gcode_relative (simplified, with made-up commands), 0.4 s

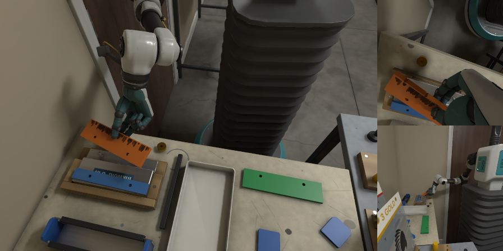R 395 -448 101, 82 -39 -42, -36 23 -90, 4, tips 16 37 124, 24 57 124, 7 56 124, -10 42 56, -22 42 51. Base. Camera 709 -241 610, -57 -5 -82, -6 100 -2

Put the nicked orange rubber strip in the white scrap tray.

G91 G1 X1.1 Y2.2 Z20.7 A4.7 B12.0 C-19.4 S0.0
